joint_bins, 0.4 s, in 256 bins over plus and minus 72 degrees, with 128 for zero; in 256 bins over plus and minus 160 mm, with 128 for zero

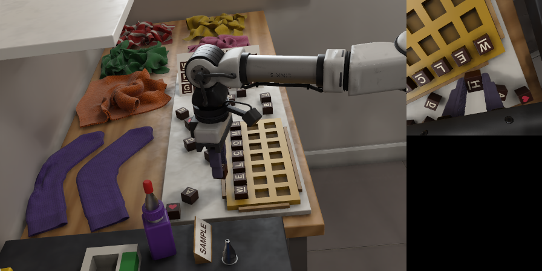R joints -79 81 88 83 99 91 -2, 706 352 72, 0 1 -100, 4 100 1, 25. Torso joints 688. Camera 485 1137 671, 25 -81 -54, -97 -22 -12

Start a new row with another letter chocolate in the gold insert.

113 129 131 142 126 127 207 54 128
